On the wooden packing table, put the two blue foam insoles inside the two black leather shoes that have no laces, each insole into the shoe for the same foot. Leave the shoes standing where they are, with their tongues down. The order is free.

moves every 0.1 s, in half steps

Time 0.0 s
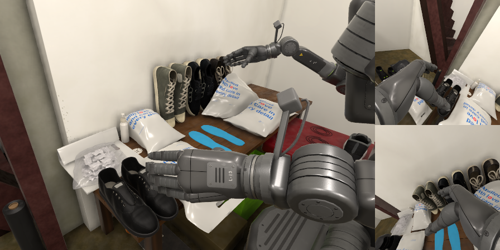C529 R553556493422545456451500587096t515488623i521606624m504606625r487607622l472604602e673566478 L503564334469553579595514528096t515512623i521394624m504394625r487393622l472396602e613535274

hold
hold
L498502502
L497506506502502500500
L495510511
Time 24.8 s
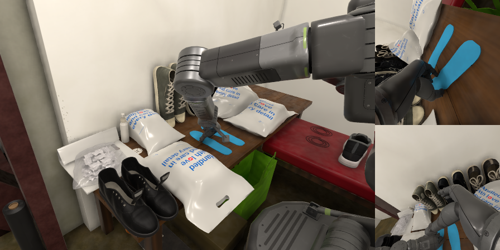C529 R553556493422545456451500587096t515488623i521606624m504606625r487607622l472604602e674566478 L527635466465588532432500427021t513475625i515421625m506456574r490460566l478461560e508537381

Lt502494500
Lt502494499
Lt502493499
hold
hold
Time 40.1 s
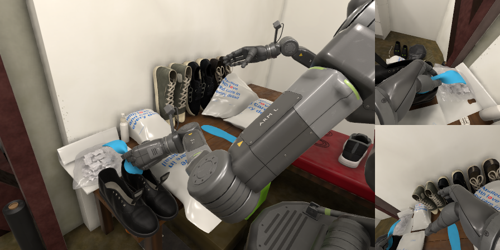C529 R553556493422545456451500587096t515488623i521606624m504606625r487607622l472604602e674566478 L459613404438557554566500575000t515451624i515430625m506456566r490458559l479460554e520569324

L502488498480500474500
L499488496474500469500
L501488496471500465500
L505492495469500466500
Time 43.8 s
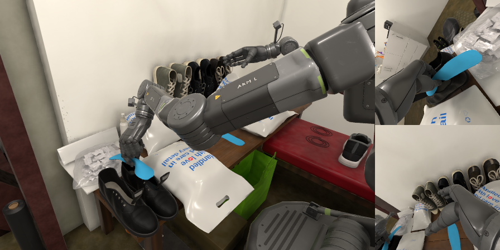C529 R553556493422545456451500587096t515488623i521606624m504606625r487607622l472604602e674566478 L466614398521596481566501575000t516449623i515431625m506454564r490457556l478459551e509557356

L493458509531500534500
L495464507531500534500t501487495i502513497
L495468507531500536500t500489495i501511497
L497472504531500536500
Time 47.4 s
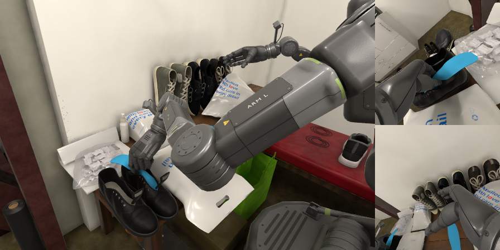C529 R553556493422545456451500587096t515488623i521606624m504606625r487607622l472604602e674566478 L471620393497600503568500573000t516449624i515432625m506454563r490457556l478458551e512563335

hold
L498496498498500498500
L496496497t500496498i501510499m500501501r500501502l501501501
L493494493496500497500t499510501i501508500m500502506r500502506l501502505
L493494491495500495500t499515501i500506501m500502509r500502505
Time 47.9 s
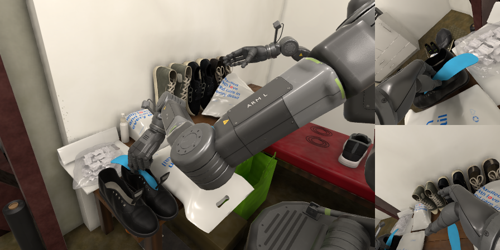C529 R553556493422545456451500587096t515488623i521606624m504606625r487607622l472604602e674566478 L470619393499600501568500573000t516452624i515433625m506455565r490458558l478459552e512562336

L493492491493500495500t499518500m500501505r500502507
L493492493495500495500t499514499i500504500m500500502r500501505l500500502
L495490495496500497500t500515498i500498500m500500502l500500502
L497488496t500518498i500490500
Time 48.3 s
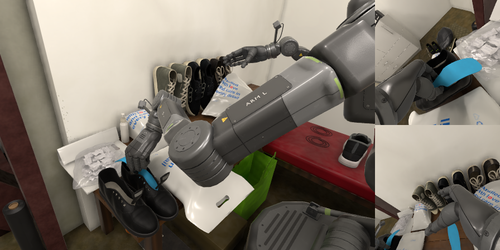C529 R553556493422545456451500587096t515488623i521606624m504606625r487607622l472604602e674566478 L469618391502600498568500573006t515469623i516439625m506457571r490460565l478460557e511561336

L500486498t500518499i500487500l500500502
L500486500t499514500i499487500m500500502
L500488500t499511501i499489500
L500484500t500508500i499497500l501501501
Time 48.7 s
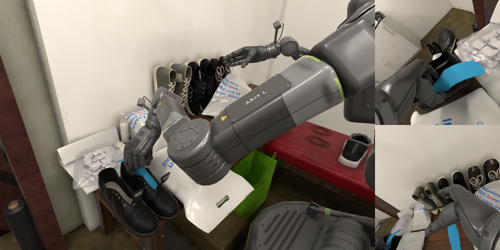C529 R553556493422545456451500587096t515488623i521606624m504606625r487607622l472604602e674566478 L468616391502600497568500573031t515487623i515425625m506457574r490460566l478460559e510561337

L500480500t500501501
L500472500t500497501i500501500
L498462500t500493501i500498500
L498456500t500495501
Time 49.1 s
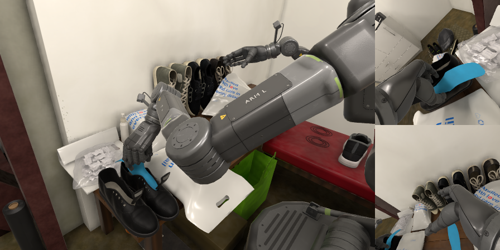C529 R553556493422545456451500587096t515488623i521606624m504606625r487607622l472604602e674566478 L468613391503600497568500573031t515488624i515426625m506457574r490460566l479461559e510560336

L498460502i500498500
L500470502
hold
L502492500
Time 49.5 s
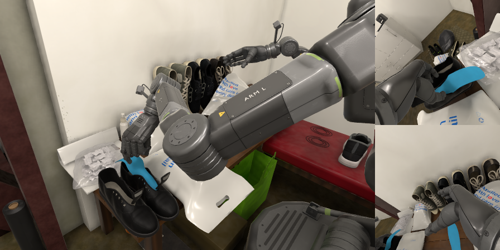C529 R553556493422545456451500587096t515488623i521606624m504606625r487607622l472604602e674566478 L468606392502600497568501573029t515484624i515423625m506457574r490460566l479461559e508558336

hold
hold
L500498498t500505500i500494500
Lt500511500i500489500
Lt500516500i500484500
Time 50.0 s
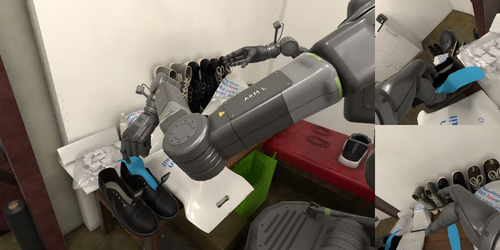C529 R553556493422545456451500587096t515488623i521606624m504606625r487607622l472604602e674566478 L468606391502600497568501573035t515488624i515418625m506457574r490460566l479461559e508558336

Lt500518500i500483500
Lt500517499i500486500
Lt500513498i500488498
Li500493498
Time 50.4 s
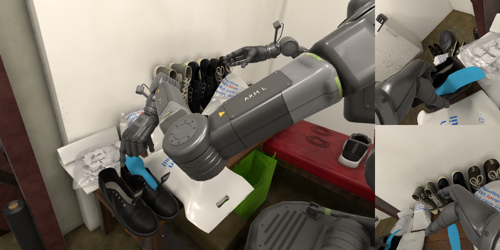C529 R553556493422545456451500587096t515488623i521606624m504606625r487607622l472604602e674566478 L468606391502600497568500573066t515509624i515398625m506457574r490460566l479461559e508558336

hold
hold
hold
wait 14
L496494499497506506500
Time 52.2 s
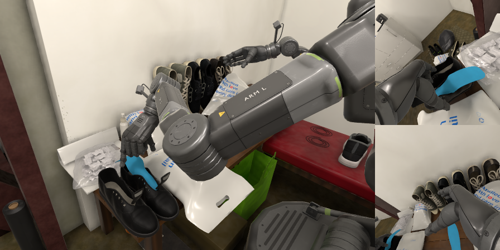C529 R553556493422545456451500587096t515488623i521606624m504606625r487607622l472604602e674566478 L468606391502600497568501573069t515512623i515399625m506457574r490460566l479461559e508558336

L492492497492516515500
L483488496487526524500e490484485
L479486495484534530500
L475484493482538535500
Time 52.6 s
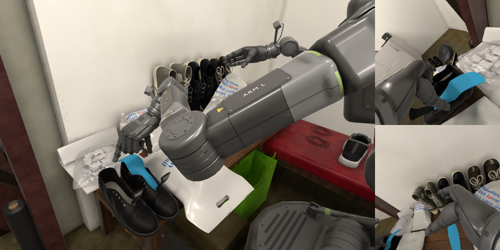C529 R553556493422545456451500587096t515488623i521606624m504606625r487607622l472604602e674566478 L464604391485598489579519559069t515512623i515399625m506457574r490460566l479461559e507556334

L475486491481540537500
L475486491481540537500
L477488491483538537500
L481498492486532530500
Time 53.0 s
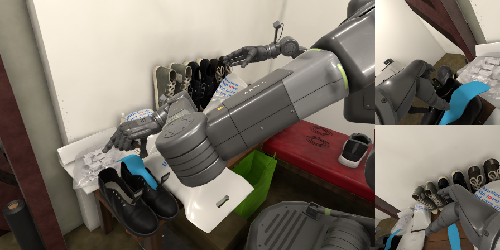C529 R553556493422545456451500587096t515488623i521606624m504606625r487607622l472604602e674566478 L458601389458590485583544534069t515512623i515399625m506457574r490460566l479461559e506553328

L487512494491524521500
L491530495493514511500
L498542498
L500548500500500502500
